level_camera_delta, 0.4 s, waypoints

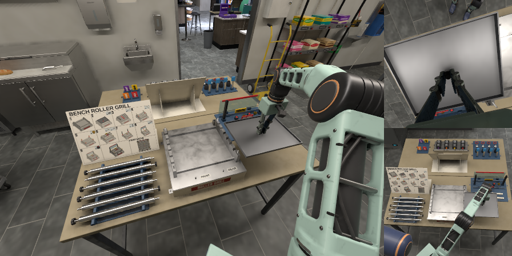R 353 534 560, 0 100 1, -96 0 -26, 15. Base. Head 25 43. Camera 725, 0 68 73, 100 0 0

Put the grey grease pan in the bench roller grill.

R349497494499499500493 B500500500
